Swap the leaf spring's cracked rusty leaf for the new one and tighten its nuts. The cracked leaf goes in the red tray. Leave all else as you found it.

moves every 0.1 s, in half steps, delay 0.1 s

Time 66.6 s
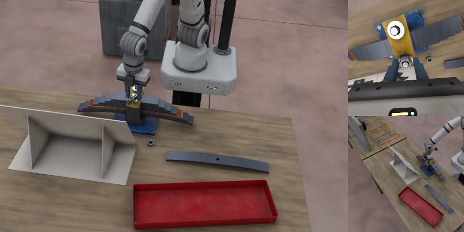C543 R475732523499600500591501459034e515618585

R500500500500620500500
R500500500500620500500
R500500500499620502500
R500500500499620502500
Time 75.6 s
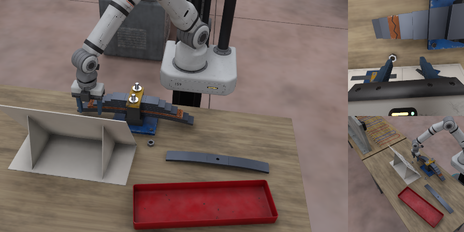C543 R434748519499600499599501488062e490633571

R587420526
R589420527
R589428527
R589450527
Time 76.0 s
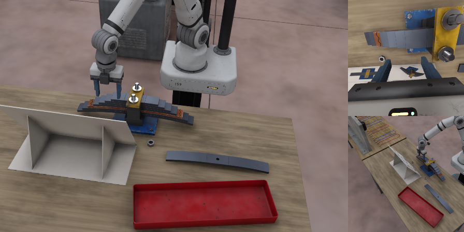C543 R454730525499600499599501488068e506621583

R585484525
R576526523
R559556520
R539568512
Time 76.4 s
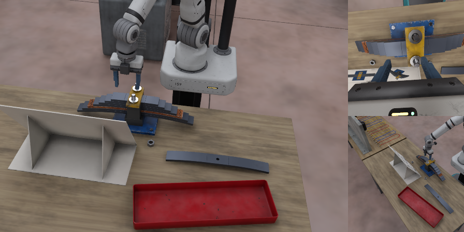C543 R469724530499600499599501488068e517616592

R521560508
R510540503
R504522502500500500460
R500510500500500500460
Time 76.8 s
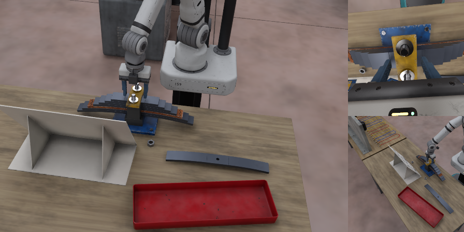C543 R476738532500600500599500488068e516617588

R498504499500500500460
R498502499500500500460
R500500500500500500460
R500500500500500500490
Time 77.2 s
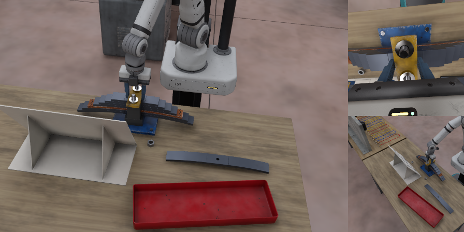C543 R476739532500600500599500488050e515617587

R500500500500500500490
R500500500500500500490
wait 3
R500494500
R500486500
R500468500
R500450500
R500426500
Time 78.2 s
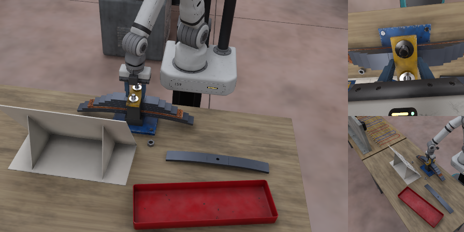C543 R476737532500600500599500488050e516617588

R501416498
R503418484
R511436468
R520466439
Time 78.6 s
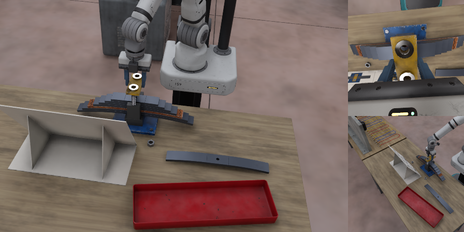C543 R477722531500600500599500488050e521615595

R528496418
R533522403
R536536397500500500500
R536546397
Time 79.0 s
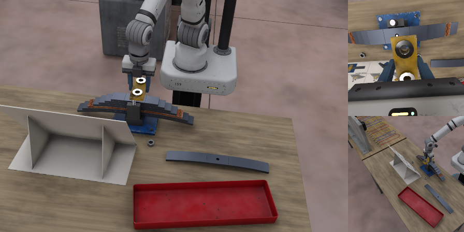C543 R481719519500600500599500488050e520617587

R535554399
R533562403
R533568407
R532572411
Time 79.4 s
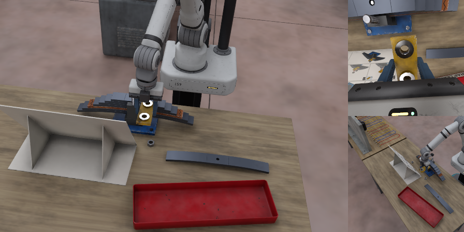C543 R489731496500600501599500488050e517624569

R529574416
R527582426
R522588440
R514594458
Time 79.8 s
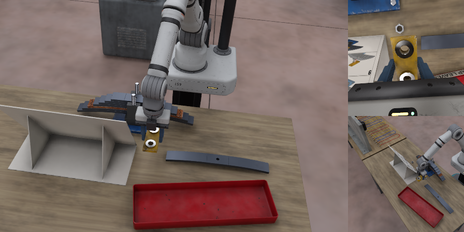C543 R494744481500600501599500488050e516635552

R508590475
R503574490
R501554498
R500530500
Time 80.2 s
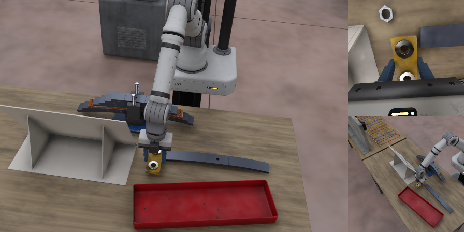C543 R497764473500600500599500488050e515646541

R499514502
R500504500
hold
hold
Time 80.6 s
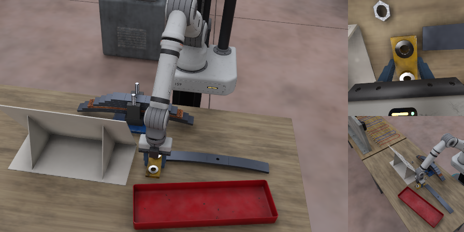C543 R497768472500600500599500488050e514649539

R500496500
hold
hold
hold
hold
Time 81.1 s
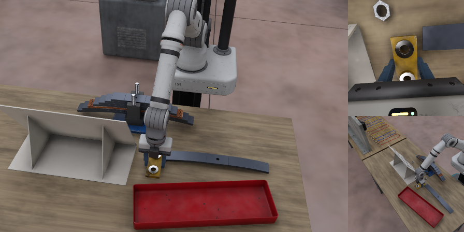C543 R497768472500600500599500488050e514649539

hold
hold
hold
hold
R500498500500500500513
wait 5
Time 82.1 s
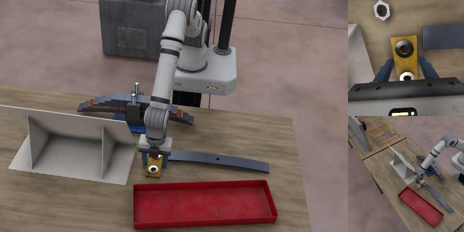C543 R497768472500600500599500488063e514648539

R499496502
R499488502
R498470508500496504500
R497450516500490509500
R493432532505476518503
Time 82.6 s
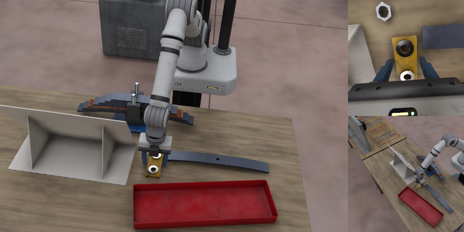C543 R497766473499600500599501489063e515647540

R487424549509460528500
R483426567514444540500
R480428584521434548500
R480430592530430552500
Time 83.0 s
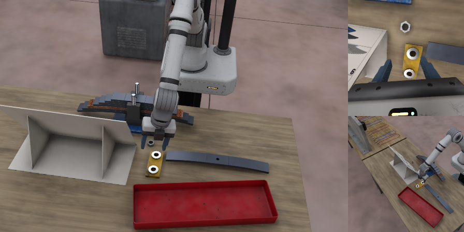C543 R495754480485599502598515508066e520636550

R479430594538432554500
R479432594546436553500
R479434594552438554500
R478446596557442552500
